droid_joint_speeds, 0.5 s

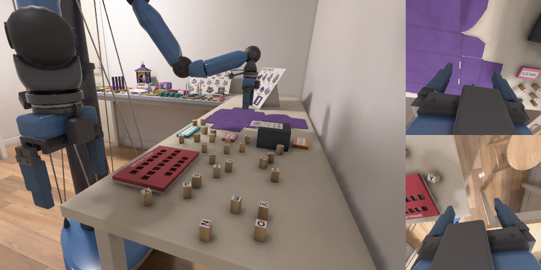R joints 34 13 100 0 -113 -37, 435 -452 96, 0 0 -100, 6 -100 0, 94. L joints 14 27 80 0 -107 -14, 578 342 106, 0 0 -100, 0 -100 0, 94. Torso joints 712. Base. Camera 752 -659 289, -35 88 -32, 93 38 2

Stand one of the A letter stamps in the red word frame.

[-0.64, -0.30, 0.30, 0.00, 0.00, -0.13, 0.68, -0.01, 0.00, 0.00, 0.00, 0.00, 0.00, 0.68, 0.000, 0.000, 0.000, 0.000]
